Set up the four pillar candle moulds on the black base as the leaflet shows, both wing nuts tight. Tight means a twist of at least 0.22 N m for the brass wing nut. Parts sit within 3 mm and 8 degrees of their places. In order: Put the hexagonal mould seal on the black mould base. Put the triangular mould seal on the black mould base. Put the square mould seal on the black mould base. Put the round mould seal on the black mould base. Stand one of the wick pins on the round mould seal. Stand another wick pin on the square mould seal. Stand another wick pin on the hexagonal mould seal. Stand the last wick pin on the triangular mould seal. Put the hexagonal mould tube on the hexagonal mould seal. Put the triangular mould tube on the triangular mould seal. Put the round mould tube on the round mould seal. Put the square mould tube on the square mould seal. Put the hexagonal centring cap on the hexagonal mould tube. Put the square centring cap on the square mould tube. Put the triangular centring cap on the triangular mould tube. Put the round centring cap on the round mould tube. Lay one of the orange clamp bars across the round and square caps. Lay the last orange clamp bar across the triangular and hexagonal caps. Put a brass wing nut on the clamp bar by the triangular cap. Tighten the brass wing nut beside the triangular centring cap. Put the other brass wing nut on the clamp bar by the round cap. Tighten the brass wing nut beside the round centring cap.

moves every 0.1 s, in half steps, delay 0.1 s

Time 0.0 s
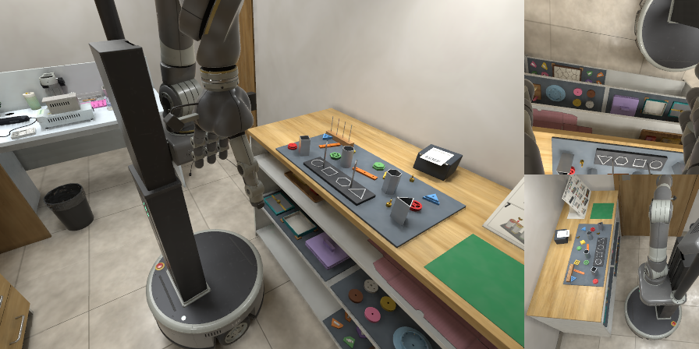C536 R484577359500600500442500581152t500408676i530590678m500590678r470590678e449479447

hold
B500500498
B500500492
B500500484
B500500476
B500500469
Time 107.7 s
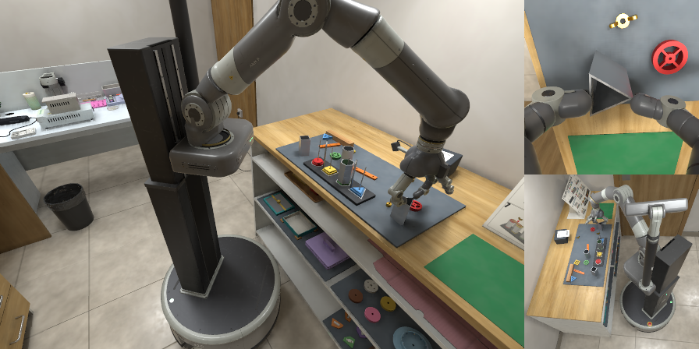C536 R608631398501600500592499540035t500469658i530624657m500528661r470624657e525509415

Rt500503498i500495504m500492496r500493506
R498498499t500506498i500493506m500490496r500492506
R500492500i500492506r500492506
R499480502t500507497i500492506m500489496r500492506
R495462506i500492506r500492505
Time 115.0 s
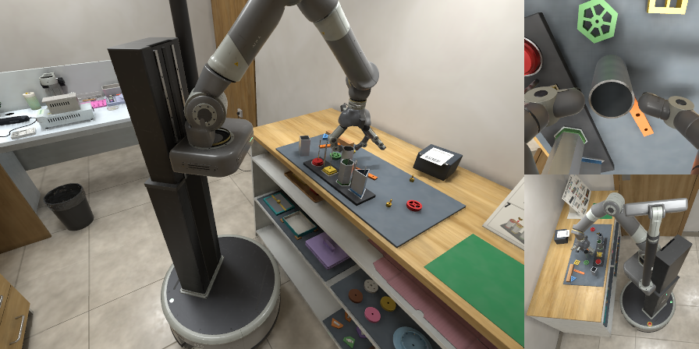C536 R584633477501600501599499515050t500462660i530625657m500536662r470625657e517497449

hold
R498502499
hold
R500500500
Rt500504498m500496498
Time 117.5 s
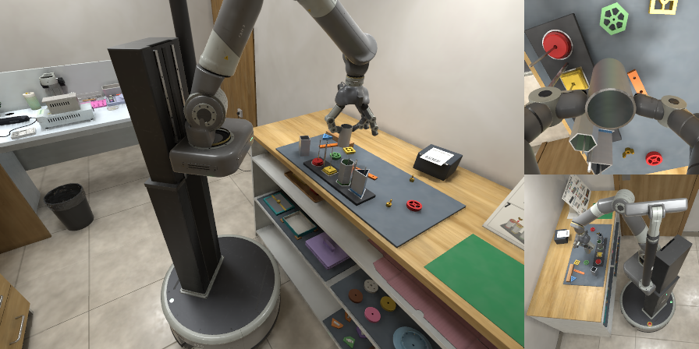C536 R577610476502600501599498515038t500467658i530596676m500529660r470599674e501487447

R415454501499500504500
R426476501
R442496501500500506500
R463510500
R482516500
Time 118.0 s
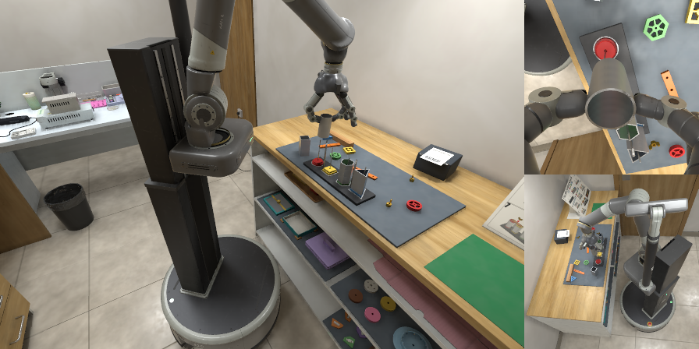C536 R557602477499600501599501515038t500467658i530595676m500529660r470596676e481479446

R492512501
hold
hold
hold
R499504502500500494500
R499510502501500490500
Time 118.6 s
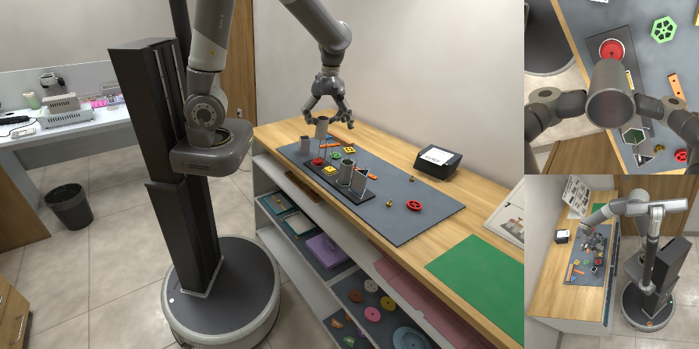C536 R556604477498600501599501515038t500467658i530595676m500529660r470596676e481479446

R497516500
R500526500
R501546498
R500560500
R500566500
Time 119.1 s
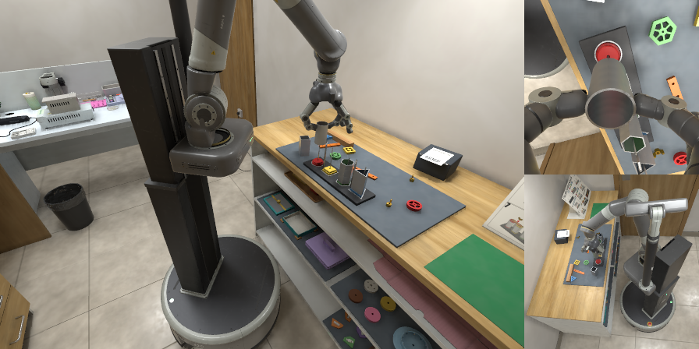C536 R556611477502600501599497515038t500467658i530595676m500529660r470596676e483480447

R500564500
R498554499
R498540499
R500528500
R500518500
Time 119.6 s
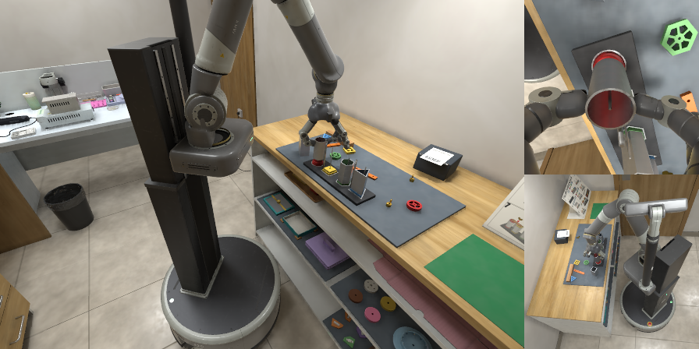C536 R556627477502600501599498515038t500467658i530595676m500529660r470596676e495484448

R498512499
R500508500
R500506500
R500506500
hold
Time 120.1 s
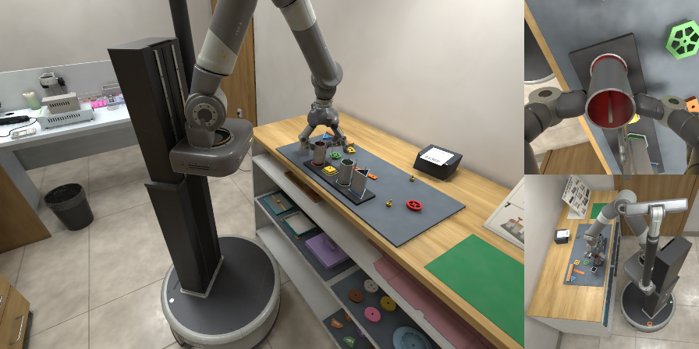C536 R556630477503600501599497515038t500467658i530595676m500529660r470596676e497485449

hold
R500500500
hold
Rt500505498m500490496r500499500
R500502500t500502500m500496499
Rt500499500m500501500r500501500
Rt500498500m500502500r500501500
R500500500t500497500m500503500
Rt500496501m500504500
Rt500496503i500514493m500505502r500514492
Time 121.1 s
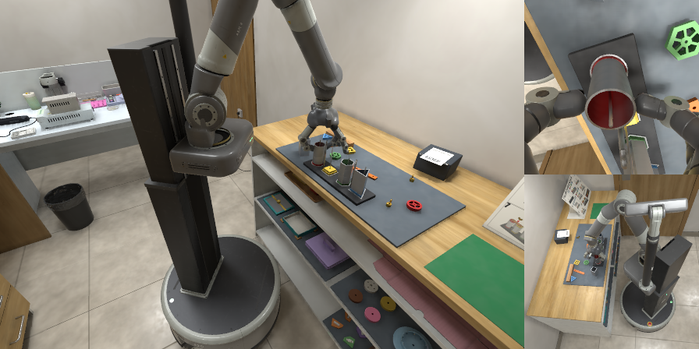C536 R556631477503600501599497515044t500464658i530595676m500532660r470596676e498485449

Rt500498502i500520489r500520488
Ri500519488r500521486
R500498500i500515489r500515489
R500488500t500501500i500511492r500509493
R499476502i500507494r500505496
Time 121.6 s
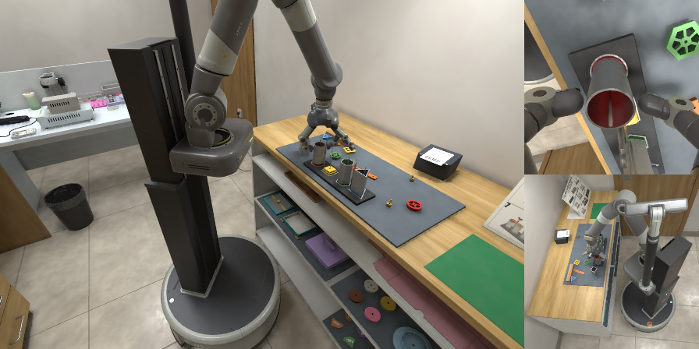C536 R556631477503600501599497515051t500462660i530619662m500536662r470620661e498485449

R493466515i500503497r500503498
R486462532500502500500i500503497
R473474556499506502500i500503497
R465492575497508503500r500501499
R463504581497506503500i500503497
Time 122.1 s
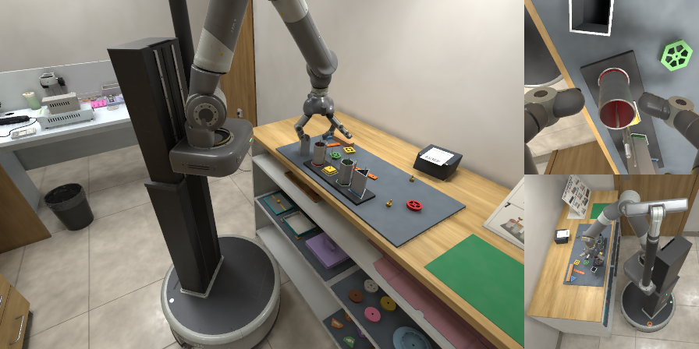C536 R551623486502600501599497512050t500462660i530621661m500536662r470623659e491483450

R465510575499506502500i500503497
R476516553502506501500i500503497
R486518532
R494514513i500503497
R497504503500500500500i500503497
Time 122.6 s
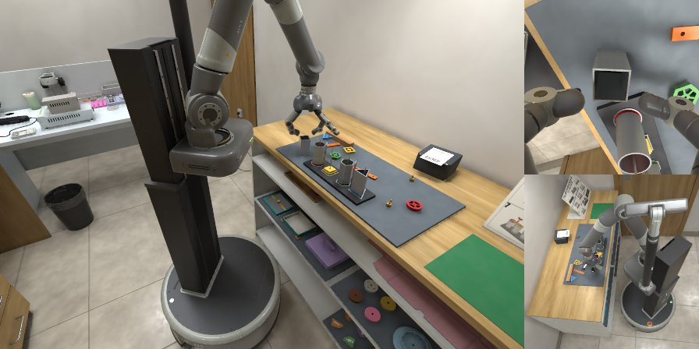C536 R544627501501600500600499508050t500462660i530618663m500536662r470623659e493484457

Ri500503497
hold
R501504498t500501499i500509493
R501514498t500502499i500508493m500496499r500501499
R501526498t500500499i500508493m500499500r500502498
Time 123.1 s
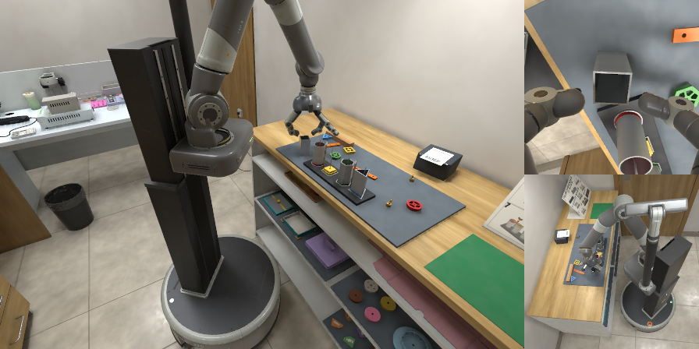C536 R544627501501600500600499508050t500463659i530619662m500536662r470623659e494485458

R501532498t500500499m500500498r500503497
R500530500502500501500m500501499
R499522502i500504496
R500516500
hold
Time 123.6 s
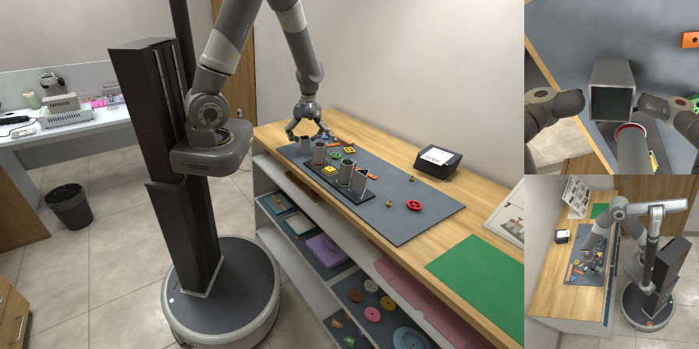C536 R545635501500600500600500508048t500463658i530622659m500535661r470622659e499488460

R498502499i500504496
hold
R500500500
Rt500504500i500503497m500496500r500502498
Rt500505500
R500502500
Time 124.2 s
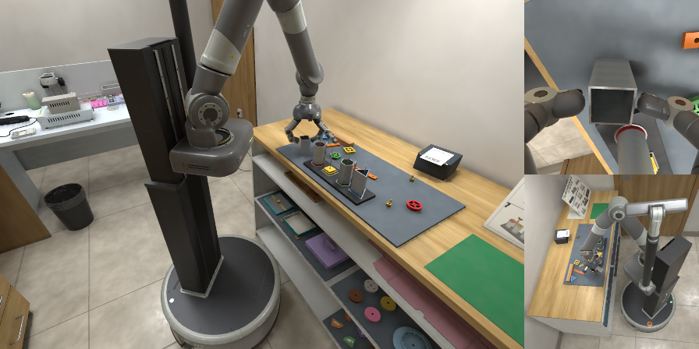C536 R544636501500600500600500508047t500464658i530622660m500534661r470622659e500488460

R500504500t500504500m500494500r500503497
Rt500506500
Rt500502500m500494500
R500498500t500501499i500503497m500497498
Rt500504498i500500499m500492496r500500499
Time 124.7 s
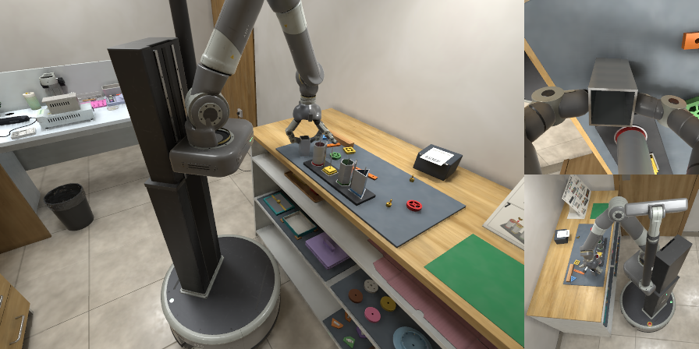C536 R544636501500600500600500508036t500469659i530621660m500529661r470621661e500488460

Rt500507496i500497503m500488494r500496503
Ri500494505r500494505
Rt500508497i500494504m500488495r500495504
R500498500i500493505r500496503
R500490500i500495503r500496502
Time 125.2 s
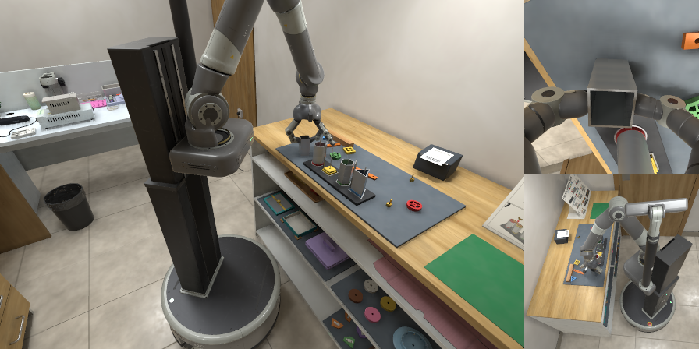C536 R545636501500600500600500508034t500470657i530614666m500527660r470613667e500488460

R498476499i500493504r500497502
R500456497i500494504r500498501
R502436494i500493504r500495503
R510418482500494500500
R517410465500490500500
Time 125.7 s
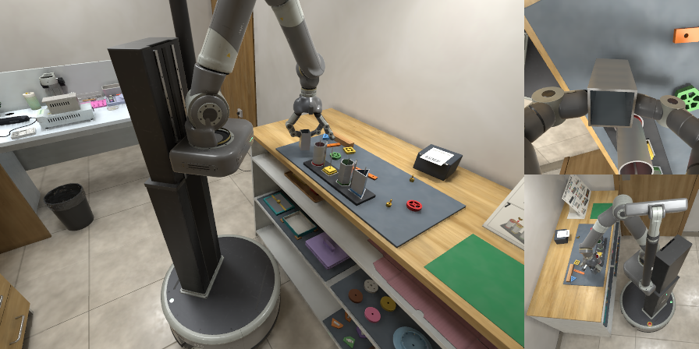C536 R545627501501600501600499508034t500470658i530604672m500527660r470607671e494484457

R527408444499484502500i500497501r500497502
R536414423499478502500
R545432410500472503500i500497501
R549452402500470503500i500496501
R549474402499472502500i500496501r500501499
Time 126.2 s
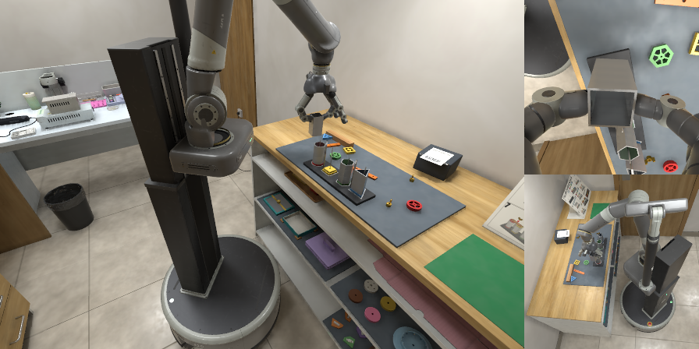C536 R553603484501600501597499526034t500470658i530598675m500527660r470602674e479479448

R543492408499474502500
R535502428499478502500
R525510448497484500500r500498501
R515516470497492500500
R506518487
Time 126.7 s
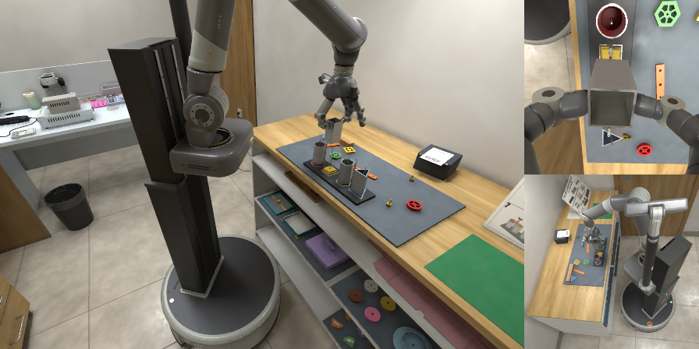C536 R564601462499600501588500547034t500470658i530594676m500527660r470603673e482480444

R502512494500498500500r500498501
hold
hold
Rr500498501
R499500502
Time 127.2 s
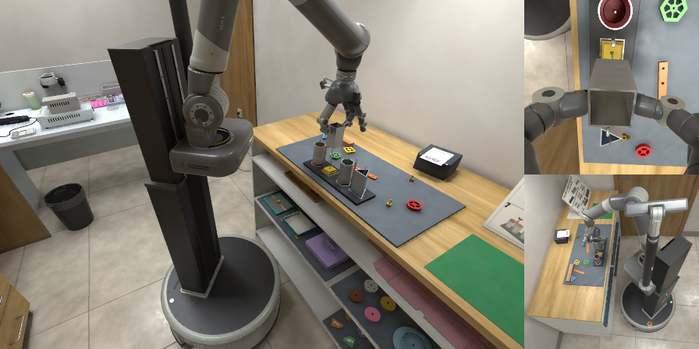C536 R564604460499600501587501549034t500470658i530594676m500527660r470600674e484480443

R499504502498502499500
R499508502500502497500
R499516502
R500526500
R500544500
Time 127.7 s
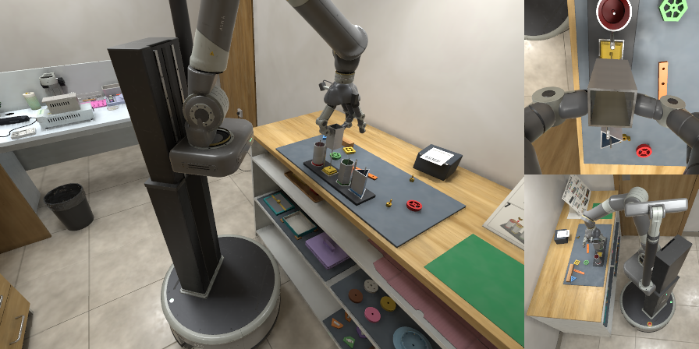C536 R564606461500600501588500548034t500470658i530594676m500527660r470599675e485480443

R500560500
R500568500
R501566498
R500554500
R500540500
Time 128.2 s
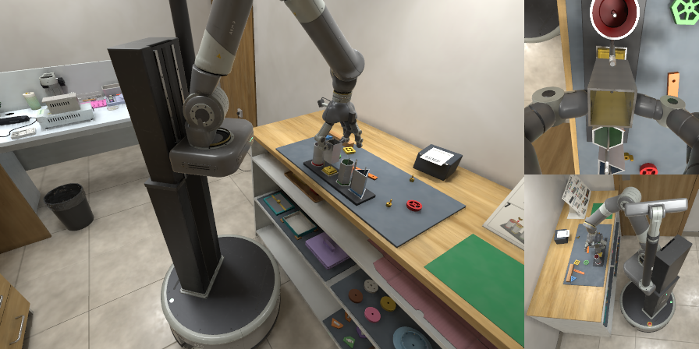C536 R564622461499600501588500548034t500470658i530594676m500527660r470598675e496484443

R498526499
R498518499
R500512500
R500508500
R500506500
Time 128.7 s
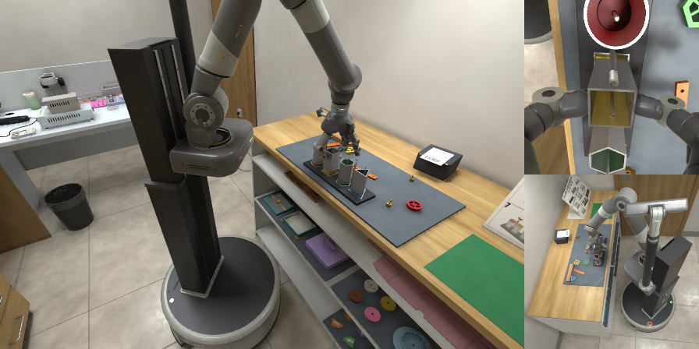C536 R564630461500600501588500548034t500470658i530594676m500527660r470598675e501487443

R498506499
hold
R500502500
hold
hold
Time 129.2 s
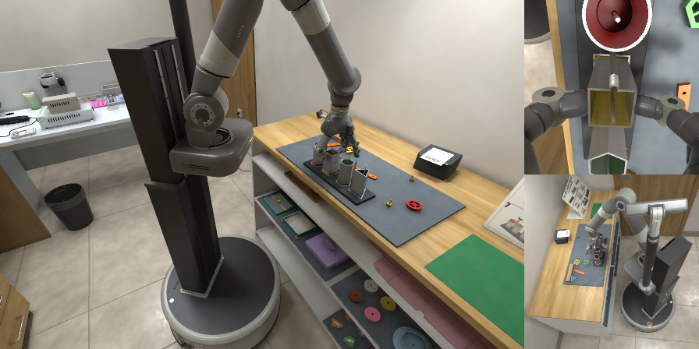C536 R564631461500600501588500548034t500470658i530594676m500527660r470598675e502487443

Rt500506498m500491497r500499500
R500500500t500502499m500497499
Rt500499500m500501500r500501500
Rt500498500m500502500r500501500
Rt500496500m500503500
Rt500495501m500504500
Rt500495501i500513493m500505500r500512492
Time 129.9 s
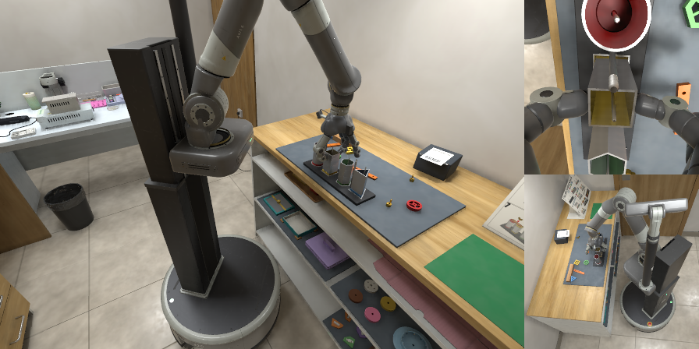C536 R564631461500600501588499548039t500467658i530594676m500530660r470599675e502487443

Ri500517491r500515491
R500496500t500499500i500521488m500502500r500516490
R500488500i500514491r500515489
R500476500i500511492
R500454503500502500500i500508493r500506495
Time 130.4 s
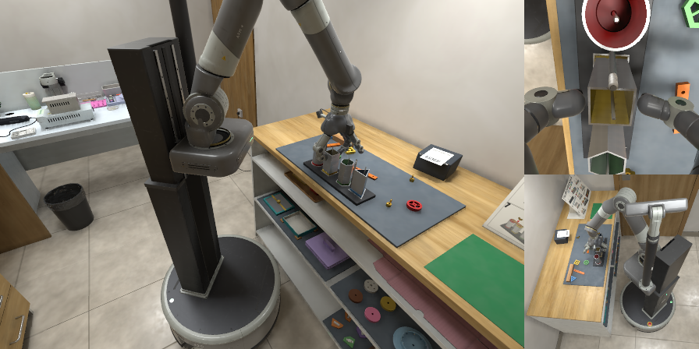C536 R564630461500600501588499548048t500463658i530616664m500535660r470617663e501487443

R504436508500504500500i500506495r500504497
R509436523500510500500
R518448541499518502500
R526472562499528502500r500502498
R534496578500536500500
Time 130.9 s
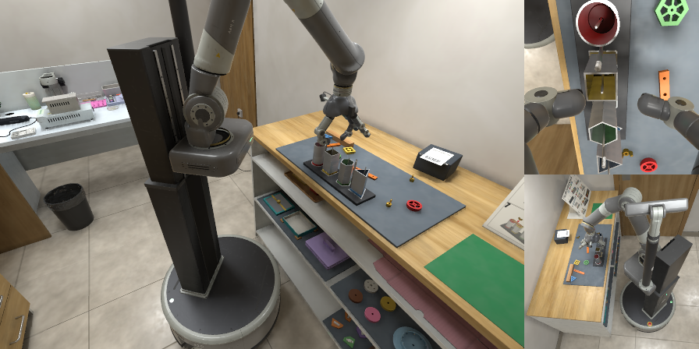C536 R566615466501600501591499541048t500463658i530624657m500535660r470623659e493483445

R537522586498538499500
R537546583498538499500
R528572569501532498500r500503497
R520588548501522498500
R512586526500512497500
